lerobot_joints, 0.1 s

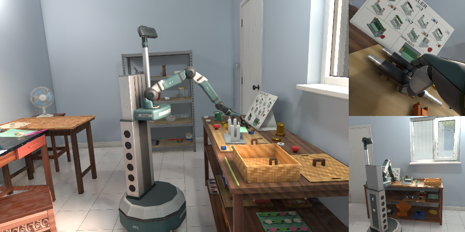R joints -29 58 87 -14 10, 661 356 34, 14 20 -97, 91 35 21, 34, tips 15 22 124, 24 71 125, 6 71 125. Torso joints 608. Base. Camera 1027 -1706 543, -41 89 -20, 91 40 -5
{"j1.pos": -28.9, "j2.pos": 58.0, "j3.pos": 87.1, "j4.pos": -14.5, "j5.pos": 9.7, "grip.pos": 35, "thumb_x.pos": 15.4, "thumb_y.pos": 22.1, "thumb_z.pos": 124.3, "index_x.pos": 23.7, "index_y.pos": 70.5, "index_z.pos": 125.4, "middle_x.pos": 6.0, "middle_y.pos": 70.8, "middle_z.pos": 125.2, "t1.pos": 608.3, "forward.pos": 0.0, "left.pos": 0.0, "turn_left.pos": 0.0}

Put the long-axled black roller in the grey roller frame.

{"j1.pos": -28.9, "j2.pos": 58.0, "j3.pos": 87.2, "j4.pos": -14.5, "j5.pos": 9.7, "grip.pos": 17, "thumb_x.pos": 15.9, "thumb_y.pos": 34.7, "thumb_z.pos": 121.4, "index_x.pos": 23.2, "index_y.pos": 64.0, "index_z.pos": 124.0, "middle_x.pos": 6.0, "middle_y.pos": 65.0, "middle_z.pos": 123.3, "t1.pos": 608.3, "forward.pos": 0.0, "left.pos": 0.0, "turn_left.pos": 0.0}
